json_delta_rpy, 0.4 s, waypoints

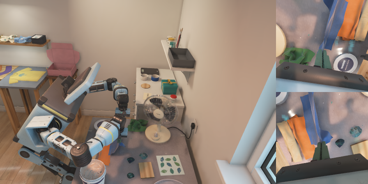R 527 -156 124, 0 14 -99, 100 0 0, 2. L 529 40 123, 0 -14 -99, -100 1 0, 3. Base. Camera 631 -1145 1129, 0 86 -52, 100 3 6

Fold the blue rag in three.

{"right": {"position": {"x": -2.4, "y": -29.4, "z": 14.0}, "rotation": {"roll": 0.0, "pitch": 0.1, "yaw": 0.0}, "grip": 0.03}, "left": {"position": {"x": -1.1, "y": -29.4, "z": 14.2}, "rotation": {"roll": 0.1, "pitch": 0.0, "yaw": 0.0}, "grip": 0.04}, "base": {"forward": -0.1, "left": 0.0, "turn_left": 0.0}}
